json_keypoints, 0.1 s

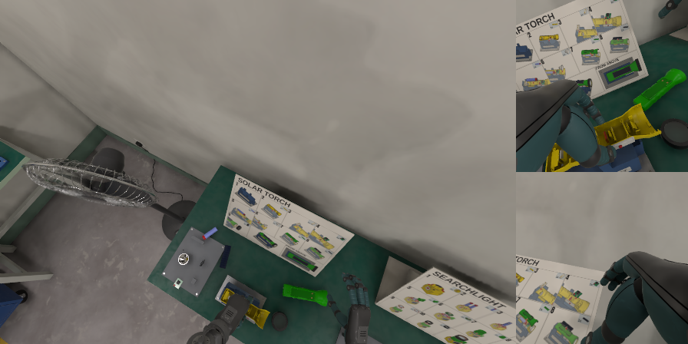R 164 -240 1026, 72 26 -64, 69 -31 65, 80, tips 15 -1 124, 21 94 125, 4 95 125, -12 95 122. L 65 28 919, -8 -24 -97, -93 36 -1, 21, tips 15 -22 124, 16 -71 125, 6 -45 63, -10 -43 55. Base. Head 6 69. Camera 216 6 1788, 36 4 -93, 10 -99 0
{"right": {"points": [77.8, -271.2, 1103.0, 129.6, -224.2, 993.4, 199.0, -255.6, 1058.6], "thumb": [15.1, -1.0, 124.3], "index": [21.4, 93.9, 125.0], "middle": [4.0, 94.7, 125.5], "ring": [-12.5, 94.9, 121.8]}, "left": {"points": [74.0, 56.4, 1035.1, 46.0, 35.0, 918.6, 83.9, 20.5, 919.2], "thumb": [15.2, -22.3, 124.0], "index": [15.6, -71.1, 125.3], "middle": [6.3, -44.6, 62.9], "ring": [-10.1, -43.2, 55.5]}, "base": [0.0, 0.0, 0.000], "head": [0.100, 1.200]}

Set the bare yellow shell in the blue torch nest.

{"right": {"points": [77.8, -271.2, 1103.1, 129.7, -224.1, 993.6, 198.9, -255.4, 1058.6], "thumb": [15.4, -1.2, 123.9], "index": [21.4, 94.0, 125.0], "ring": [-12.5, 95.3, 121.8]}, "left": {"points": [73.2, 56.1, 1019.3, 52.9, 31.9, 902.9, 76.9, 22.9, 903.4], "thumb": [17.2, -35.3, 122.0], "index": [17.0, -58.2, 122.6], "middle": [6.3, -44.1, 63.1], "ring": [-10.1, -43.3, 55.4]}, "base": [-0.1, -0.2, 0.000], "head": [0.099, 1.201]}
